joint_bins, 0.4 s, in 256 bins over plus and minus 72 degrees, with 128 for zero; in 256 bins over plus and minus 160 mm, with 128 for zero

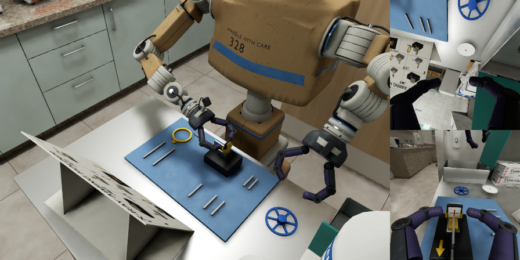R joints 48 23 -69 102 -33 -1 138, 338 98 114, 2 95 -32, 100 -1 3, 41, tips 0 -30 131, 0 28 131. L joints 121 74 -104 133 -66 -15 70, 436 347 219, 66 -14 -74, -11 95 -28, 49, tips 0 33 130, 0 -33 130. Torso joints 518. Base. Camera 864 452 768, -53 -49 -69, -68 74 0

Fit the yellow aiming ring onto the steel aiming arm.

130 132 131 134 125 127 133 83 128 128 128 128 128 128 128 128 128 128 128 128 128 99 128 128 128 128 128 128 128 128 128 128
